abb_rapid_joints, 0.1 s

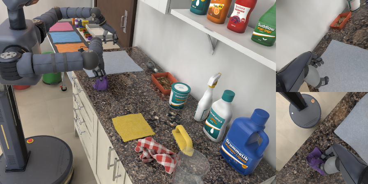R joints 94 -6 -98 83 86 -101 -24, 453 29 773, 33 -78 -53, -20 49 -85, 2, tips 14 35 125, 22 53 126, 2 52 127, -13 47 122, -27 49 110. L joints 93 81 -80 110 79 -68 26, 517 397 866, 0 0 -100, -100 8 0, 45, tips 15 -17 124, 21 -76 125, 4 -77 125, -13 -77 122, -28 -78 109. Torso joints 675. Base. Camera 434 -1147 1509, 18 81 -56, 98 -13 12
T_ROB_R: MoveAbsJ [93.9,-5.9,-98.3,83.1,86.3,-100.7,-24.3], vmax, fine, tool0;
T_ROB_R: g_MoveTo 2.4;
T_ROB_R: Set_thumb [14.5,35.2,124.8];
T_ROB_R: Set_index [22.4,53.0,126.5];
T_ROB_R: Set_middle [2.3,52.1,126.6];
T_ROB_R: Set_ring [-12.6,47.5,122.1];
T_ROB_R: Set_little [-27.2,49.1,109.7];
T_ROB_L: MoveAbsJ [93.0,81.2,-80.2,109.6,79.2,-68.3,25.7], vmax, fine, tool0;
T_ROB_L: g_MoveTo 44.6;
T_ROB_L: Set_thumb [15.3,-16.9,124.1];
T_ROB_L: Set_index [20.8,-76.4,125.1];
T_ROB_L: Set_middle [4.0,-76.7,125.1];
T_ROB_L: Set_ring [-12.6,-76.7,121.7];
T_ROB_L: Set_little [-28.0,-78.3,109.2];
Set_torso [675.0];
Set_base [0.0,0.0,0.0];

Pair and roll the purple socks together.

T_ROB_R: MoveAbsJ [93.7,-6.5,-98.3,82.6,86.2,-100.7,-24.2], vmax, fine, tool0;
T_ROB_R: g_MoveTo 0.0;
T_ROB_R: Set_thumb [19.2,73.2,105.8];
T_ROB_R: Set_index [18.5,30.0,115.6];
T_ROB_R: Set_middle [4.4,40.5,119.7];
T_ROB_R: Set_ring [-12.6,47.6,121.9];
T_ROB_L: MoveAbsJ [93.0,81.3,-80.2,109.5,79.3,-68.2,25.6], vmax, fine, tool0;
T_ROB_L: g_MoveTo 44.4;
T_ROB_L: Set_thumb [15.3,-17.1,124.0];
T_ROB_L: Set_index [21.0,-76.9,124.9];
T_ROB_L: Set_middle [4.0,-76.8,125.1];
T_ROB_L: Set_ring [-12.5,-76.8,121.4];
T_ROB_L: Set_little [-28.4,-77.5,109.5];
Set_base [0.1,0.0,0.0];
